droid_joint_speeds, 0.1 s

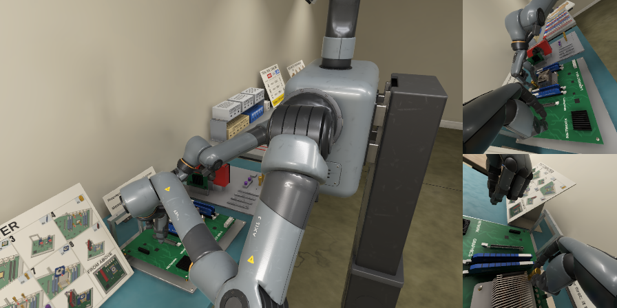R joints 32 39 -63 105 31 -46 25, 521 0 77, 3 4 -100, 68 73 5, 0, tips 18 35 123, 25 59 125, 6 45 63, -14 43 57. L joints -4 43 -19 127 56 -69 -27, 432 171 117, 0 0 -100, -46 89 0, 0, tips 17 -36 124, 24 -56 125, 6 -44 75, -13 -40 67. Torso joints 781. Base. Camera -32 741 702, 37 -83 -43, -91 -41 0

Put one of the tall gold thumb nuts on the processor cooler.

[-0.56, -0.81, 0.25, -0.18, -1.75, -1.12, 1.72, 1.00, 0.000, 0.000, 0.000, 0.000, 0.000, 0.000, 0.000, 0.000, 0.000, 0.000, 0.000, 0.000, 0.01, -0.01, -0.01, 0.00, -0.01, 0.00, 0.01, 1.00, 0.000, 0.000, 0.000, 0.000, 0.000, 0.000, 0.000, 0.000, 0.000, 0.000, 0.000, 0.000, 0.000, 0.000, 0.000, 0.00]
